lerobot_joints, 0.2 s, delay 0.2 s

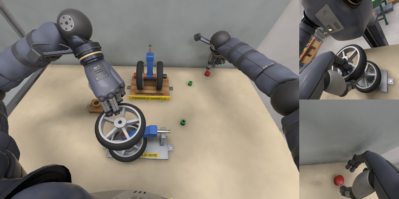R joints 80 15 -82 47 -135 71 -113, 762 -185 60, 0 0 -100, 87 -49 0, 42, tips 15 18 125, 23 75 125, 7 75 125, -10 40 66, -22 39 59. L joints 68 58 -52 123 131 -94 -63, 309 175 199, -6 -8 -99, 69 72 -10, 11, tips 16 -33 124, 24 -60 125, 6 -59 126, -10 -43 56, -22 -41 51. Torso joints 685. Base. Camera 123 16 528, 59 13 -80, 21 -98 0
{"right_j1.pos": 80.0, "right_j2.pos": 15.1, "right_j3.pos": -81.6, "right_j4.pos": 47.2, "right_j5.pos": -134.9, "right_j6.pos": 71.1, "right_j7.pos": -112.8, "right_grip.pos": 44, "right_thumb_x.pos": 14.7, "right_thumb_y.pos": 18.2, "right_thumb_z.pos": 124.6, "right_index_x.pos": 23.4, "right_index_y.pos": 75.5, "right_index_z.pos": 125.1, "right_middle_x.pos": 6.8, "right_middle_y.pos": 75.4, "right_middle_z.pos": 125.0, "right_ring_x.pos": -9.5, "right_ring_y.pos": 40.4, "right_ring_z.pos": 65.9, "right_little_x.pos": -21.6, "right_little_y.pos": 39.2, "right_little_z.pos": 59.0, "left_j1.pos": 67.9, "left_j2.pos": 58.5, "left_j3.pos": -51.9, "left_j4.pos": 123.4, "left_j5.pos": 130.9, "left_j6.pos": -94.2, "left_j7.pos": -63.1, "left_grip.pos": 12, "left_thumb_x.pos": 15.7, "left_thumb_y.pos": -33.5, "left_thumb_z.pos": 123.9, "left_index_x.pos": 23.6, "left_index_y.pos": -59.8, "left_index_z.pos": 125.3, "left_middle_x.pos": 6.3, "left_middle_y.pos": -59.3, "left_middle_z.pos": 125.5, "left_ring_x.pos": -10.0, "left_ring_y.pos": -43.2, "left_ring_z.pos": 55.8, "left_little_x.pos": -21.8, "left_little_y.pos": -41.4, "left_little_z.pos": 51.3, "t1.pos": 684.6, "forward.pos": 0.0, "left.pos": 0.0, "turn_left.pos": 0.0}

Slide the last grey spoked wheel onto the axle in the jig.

{"right_j1.pos": 80.0, "right_j2.pos": 15.1, "right_j3.pos": -81.6, "right_j4.pos": 47.1, "right_j5.pos": -134.9, "right_j6.pos": 71.1, "right_j7.pos": -112.8, "right_grip.pos": 44, "right_thumb_x.pos": 14.8, "right_thumb_y.pos": 18.4, "right_thumb_z.pos": 123.7, "right_index_x.pos": 23.4, "right_index_y.pos": 76.1, "right_index_z.pos": 125.1, "right_middle_x.pos": 6.8, "right_middle_y.pos": 75.5, "right_middle_z.pos": 124.9, "right_ring_x.pos": -9.5, "right_ring_y.pos": 40.5, "right_ring_z.pos": 66.0, "right_little_x.pos": -21.4, "right_little_y.pos": 39.3, "right_little_z.pos": 58.6, "left_j1.pos": 66.8, "left_j2.pos": 58.6, "left_j3.pos": -52.2, "left_j4.pos": 123.5, "left_j5.pos": 130.0, "left_j6.pos": -93.8, "left_j7.pos": -63.9, "left_grip.pos": 0, "left_thumb_x.pos": 16.7, "left_thumb_y.pos": -48.7, "left_thumb_z.pos": 118.9, "left_index_x.pos": 21.8, "left_index_y.pos": -51.5, "left_index_z.pos": 122.3, "left_middle_x.pos": 5.5, "left_middle_y.pos": -48.7, "left_middle_z.pos": 120.0, "left_ring_x.pos": -10.4, "left_ring_y.pos": -42.6, "left_ring_z.pos": 55.9, "left_little_x.pos": -21.2, "left_little_y.pos": -41.0, "left_little_z.pos": 51.7, "t1.pos": 684.7, "forward.pos": 0.0, "left.pos": 0.0, "turn_left.pos": 0.0}
